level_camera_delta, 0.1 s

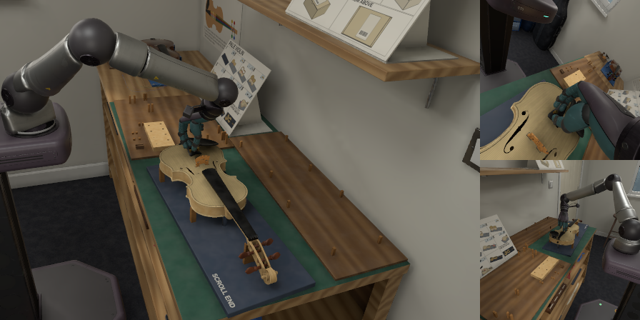R -101 629 1110, 1 100 1, -73 0 68, 13, tips 15 33 124, 24 61 125, 7 61 125, -10 40 66, -21 39 60. Base. Camera 775, 4 52 86, 100 -8 0

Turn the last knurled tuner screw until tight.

R500502501499432501501t500500500i500500500m500500500r500500500l500500500 B500500500
